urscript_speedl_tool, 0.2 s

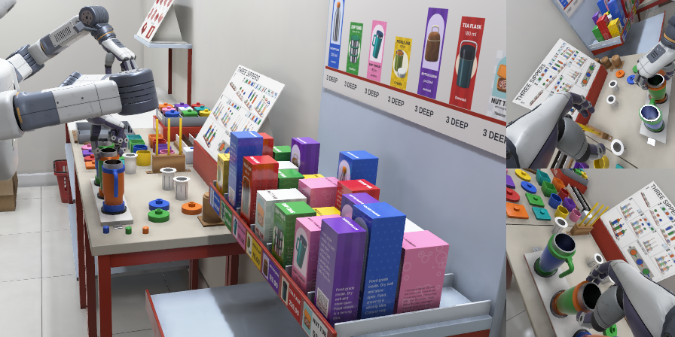R -394 478 1629, 5 100 -6, 64 1 77, 54, tips 15 12 124, 24 80 125, 6 81 125, -11 42 56, -22 41 51. L -405 309 1853, 0 100 0, -93 0 37, 58, tips 15 -10 125, 24 -83 125, 6 -83 126, -10 -40 66, -21 -39 60. Base. Camera 1471, 1 29 96, 100 -5 0

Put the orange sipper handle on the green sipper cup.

speedl(in_tool([0.000, 0.000, 0.000, 0.00, 0.00, 0.00]), a=5) # right
rq_move(116) # right
set_thumb([-0.005, -0.107, 0.014]) # right
set_index([0.006, 0.057, 0.008]) # right
set_middle([0.000, 0.061, 0.011]) # right
set_ring([0.000, 0.000, 0.000]) # right
set_little([0.000, 0.000, 0.000]) # right
speedl(in_tool([0.000, 0.000, 0.000, 0.00, 0.00, 0.00]), a=5) # left
rq_move(102) # left
set_thumb([0.000, 0.000, 0.000]) # left
set_index([0.000, 0.000, 0.000]) # left
set_middle([0.000, 0.000, 0.000]) # left
set_ring([0.000, 0.000, 0.000]) # left
set_little([0.000, 0.000, 0.000]) # left
set_base([0.000, 0.000, 0.00])
